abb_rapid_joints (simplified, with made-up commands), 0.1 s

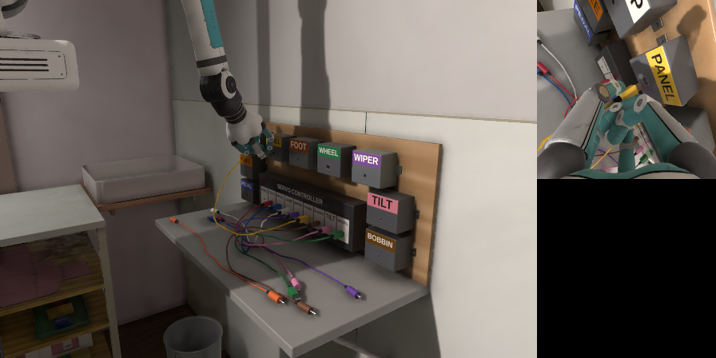R joints -3 49 119 -28 -32 106, 634 97 230, 62 28 -73, 33 -94 -8, 14, tips 0 -16 150, -20 6 98, 11 13 147, -6 9 145, 10 3 129. Torso joints 970. Base. Camera 85 -833 415, 51 83 -24, 85 -53 -2
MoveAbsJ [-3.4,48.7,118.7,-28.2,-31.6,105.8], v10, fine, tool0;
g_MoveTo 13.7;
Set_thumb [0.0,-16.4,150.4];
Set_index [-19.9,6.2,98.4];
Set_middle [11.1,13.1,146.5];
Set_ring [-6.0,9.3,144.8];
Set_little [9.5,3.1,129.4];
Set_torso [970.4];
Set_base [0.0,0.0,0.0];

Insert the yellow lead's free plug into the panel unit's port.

MoveAbsJ [-3.1,48.7,118.1,-30.0,-31.1,107.4], v80, fine, tool0;
g_MoveTo 0.0;
Set_thumb [0.0,-11.2,147.1];
Set_index [-19.9,6.1,98.7];
Set_middle [10.7,12.1,146.2];
Set_ring [-3.2,2.6,141.1];
Set_little [9.5,3.1,129.5];
